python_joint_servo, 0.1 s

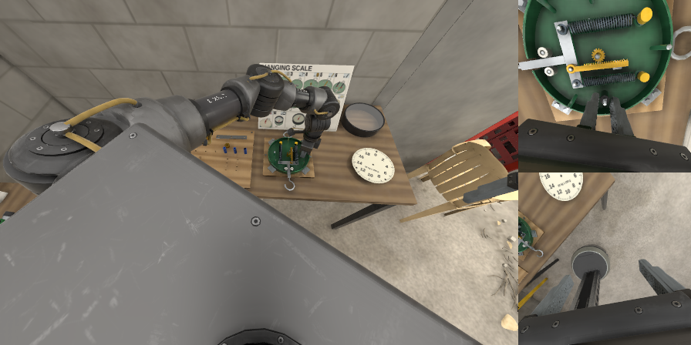R joints -32 146 36 127 -53 28 170, 422 -301 408, 0 0 -100, 0 -100 0, 110. L joints 73 4 -104 49 -68 -4 58, 594 116 39, 0 0 -100, 98 19 0, 20. Torso joints 896. Base. Head 34 63. Camera 102 35 724, 37 26 -89, 56 -83 0
right.servo_j([-0.555, 2.540, 0.634, 2.223, -0.917, 0.492, 2.967])
right.gripper.move(0.110)
left.servo_j([1.272, 0.068, -1.814, 0.855, -1.181, -0.063, 1.006])
left.gripper.move(0.020)
torso.move(0.896)
base.move(0.000, 0.000, 0.000)
head.move(0.599, 1.101)

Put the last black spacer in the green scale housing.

right.servo_j([-0.554, 2.541, 0.635, 2.224, -0.917, 0.492, 2.969])
left.servo_j([1.306, 0.132, -1.773, 0.999, -1.232, -0.099, 1.071])
head.move(0.598, 1.100)
